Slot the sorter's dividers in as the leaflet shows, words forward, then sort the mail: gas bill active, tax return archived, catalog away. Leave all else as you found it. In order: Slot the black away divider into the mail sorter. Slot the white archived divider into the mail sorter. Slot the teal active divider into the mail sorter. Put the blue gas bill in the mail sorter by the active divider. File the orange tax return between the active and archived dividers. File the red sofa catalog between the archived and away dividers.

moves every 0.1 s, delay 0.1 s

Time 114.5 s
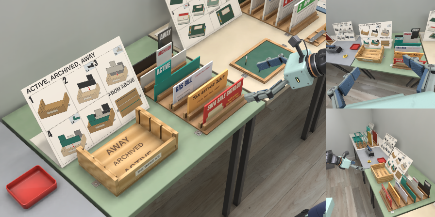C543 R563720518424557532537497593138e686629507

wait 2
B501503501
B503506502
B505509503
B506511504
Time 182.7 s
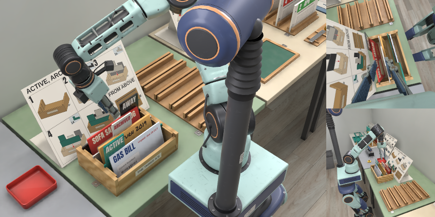C543 R456752522530591528573497431037e510658535

R517481498
R513487499501500499500
R507493500
hold
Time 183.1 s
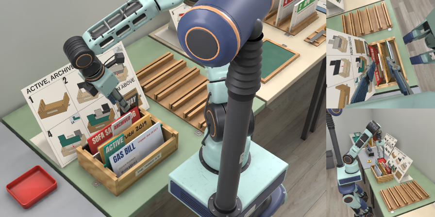C543 R463744522529591531573500431040e519650531

R500500500
hold
hold
hold
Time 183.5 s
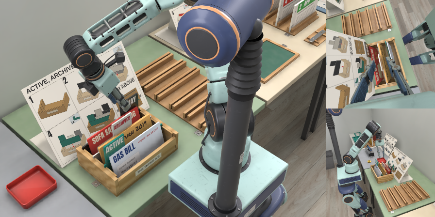C543 R463744522529591530572500431040e519650530

hold
hold
hold
hold
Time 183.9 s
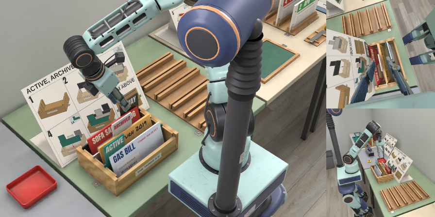C543 R463744522530591530572499431040e519650530

hold
hold
hold
hold
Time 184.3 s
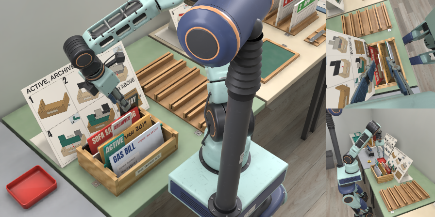C543 R463744522530591530572499431040e519650530

done
